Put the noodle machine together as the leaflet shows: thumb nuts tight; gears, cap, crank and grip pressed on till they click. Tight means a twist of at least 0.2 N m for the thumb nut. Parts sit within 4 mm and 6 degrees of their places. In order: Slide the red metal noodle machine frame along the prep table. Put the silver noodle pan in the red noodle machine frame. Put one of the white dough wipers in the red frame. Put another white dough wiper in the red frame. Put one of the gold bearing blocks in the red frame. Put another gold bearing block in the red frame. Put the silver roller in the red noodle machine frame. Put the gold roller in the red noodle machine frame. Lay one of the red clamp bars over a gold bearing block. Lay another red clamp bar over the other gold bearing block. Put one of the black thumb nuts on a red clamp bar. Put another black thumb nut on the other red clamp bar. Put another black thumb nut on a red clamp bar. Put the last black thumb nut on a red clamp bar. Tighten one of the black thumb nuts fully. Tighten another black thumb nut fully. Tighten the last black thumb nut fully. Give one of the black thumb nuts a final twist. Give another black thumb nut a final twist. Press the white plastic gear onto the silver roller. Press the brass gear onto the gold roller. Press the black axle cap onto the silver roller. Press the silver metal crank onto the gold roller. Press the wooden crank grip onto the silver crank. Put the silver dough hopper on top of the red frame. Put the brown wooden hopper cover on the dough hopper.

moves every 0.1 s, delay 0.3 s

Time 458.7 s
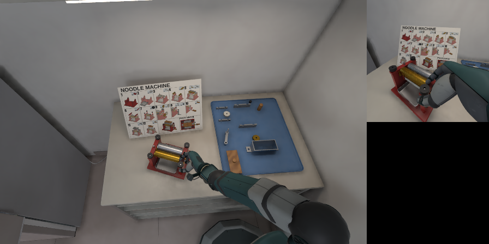C559 R504719330438579503505500600023t515521625i515573626m506543573e569610256

R494497502505468466500
R494497501507466470500
R495498499510466475500
R495499498512467479500
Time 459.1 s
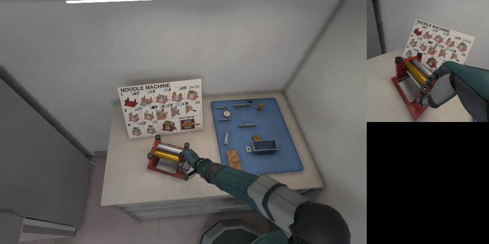C559 R503719330474596493469499595023t515520625i515573626m506543574e569610256

R496500497514468482500
R497500497513472485500t500506500i500493500
R498500497508483491500
R499500499503493497500i500493500
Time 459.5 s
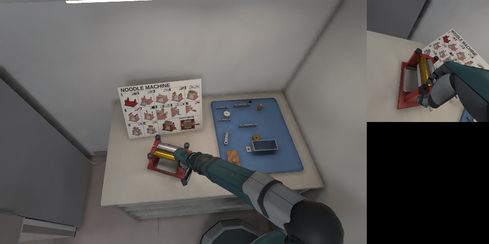C559 R503719330505600506429499570023t515520625i515573626m506543574e567611257

Rt500505500i501493500
Rt500505500i501493500
Rt500501499i500497499
Rt501510497i501489496m500500499
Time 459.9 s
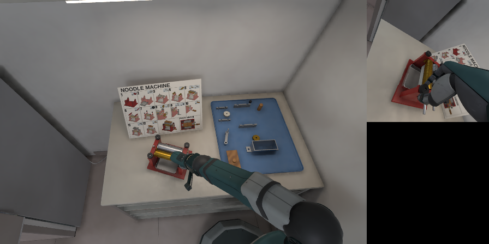C559 R502719330509599512422500562013t515526625i515566626m507543574e567611256

Rt502520493i503480492m500500497
Rt503526491i505474489
Rm500500497
R500499500499502501500m500500497
R501499501495511505500m500500497
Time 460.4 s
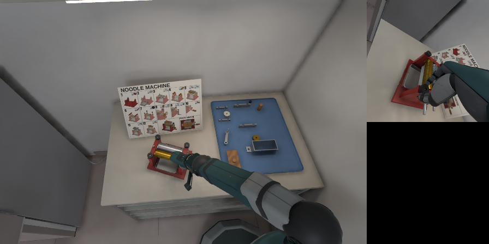C559 R502719330509599512422500563010t515528624i515563625m507544572e567611256

R502499502490521510500t504525491i504475490m500500497
R503499502488526514500
R504499502489527515500t507525491m500500497
R504500501490526517500
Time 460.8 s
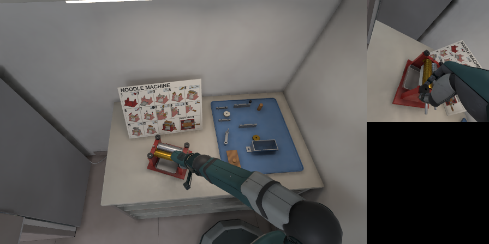C559 R502719330503600503432499573010t512528624i517563625m507544568e567611257

R504500501492527518500t511524491m500500497
R505500500493527521500
R505501500494527524500t515523492i498474489m500501498
R505502500496526527500t516523492
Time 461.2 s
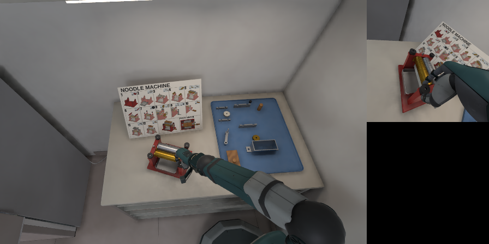C559 R503719330478597492464499593007t507530623i522562626m507544565e568611256

R506501500498523527500i498474488m500501499
R506500501500514518500
R505500501500506508500t506522493i497476489
R507500501
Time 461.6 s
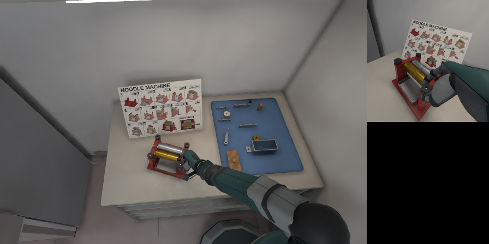C559 R502719330440580502502500600007t511531623i520562626m507545563e569610256

hold
Rt504517495i499480492
R502499501t501506499i498493498
R500498500t499499500i499502500
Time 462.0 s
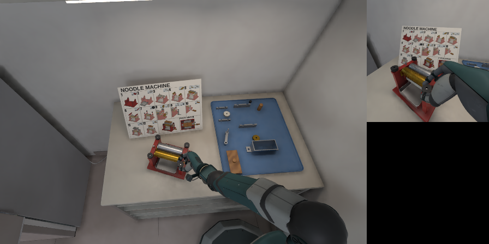C559 R502719330438578503505500600007t512531623i522561626m507545563e569610257

R503496500t500497500i499504500
R507492501501500499500t500495500i499505500
R509489501t503489500i499511499m500499505
R507488500t503492500i496511499m500498507
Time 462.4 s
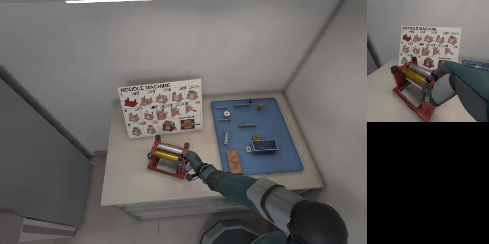C559 R502719330438578503505500600011t510528624i521564626m507545563e569610256

R504492500500500499500t503495501i496507500m500498508
Rt502499501i496501500m500500506
Rm500501504
hold
